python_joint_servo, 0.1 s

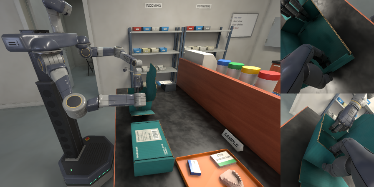R joints 41 59 -78 59 114 -75 -88, 523 -118 859, -2 32 -95, -4 95 32, 0, tips 15 42 124, 23 55 126, 6 55 126, -10 43 56, -22 42 51. L joints 31 84 -101 77 97 -64 -39, 505 116 875, -5 34 -94, -13 93 35, 8, tips 16 -36 122, 23 -60 124, 6 -60 123, -10 -41 64, -21 -40 57. Torso joints 580. Base. Camera 568 -870 1337, -3 90 -44, 100 2 -2
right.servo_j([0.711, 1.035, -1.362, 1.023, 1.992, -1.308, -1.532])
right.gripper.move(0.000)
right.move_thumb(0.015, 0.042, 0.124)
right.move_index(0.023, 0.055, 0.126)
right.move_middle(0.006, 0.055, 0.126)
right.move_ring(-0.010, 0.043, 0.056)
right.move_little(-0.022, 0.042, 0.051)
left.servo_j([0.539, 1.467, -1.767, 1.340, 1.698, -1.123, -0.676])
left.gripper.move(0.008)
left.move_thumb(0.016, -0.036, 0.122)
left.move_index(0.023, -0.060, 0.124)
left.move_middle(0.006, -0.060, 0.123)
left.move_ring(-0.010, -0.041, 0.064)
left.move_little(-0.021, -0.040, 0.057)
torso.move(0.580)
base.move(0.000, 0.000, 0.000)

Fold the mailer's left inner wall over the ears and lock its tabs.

right.servo_j([0.710, 1.034, -1.362, 1.020, 1.992, -1.309, -1.535])
right.move_thumb(0.015, 0.051, 0.121)
right.move_index(0.021, 0.046, 0.122)
right.move_middle(0.006, 0.050, 0.124)
right.move_ring(-0.011, 0.043, 0.056)
left.servo_j([0.543, 1.465, -1.767, 1.340, 1.696, -1.123, -0.679])
left.gripper.move(0.000)
left.move_thumb(0.018, -0.060, 0.111)
left.move_index(0.021, -0.047, 0.119)
left.move_middle(0.005, -0.049, 0.119)
left.move_ring(-0.010, -0.040, 0.061)
left.move_little(-0.021, -0.040, 0.056)
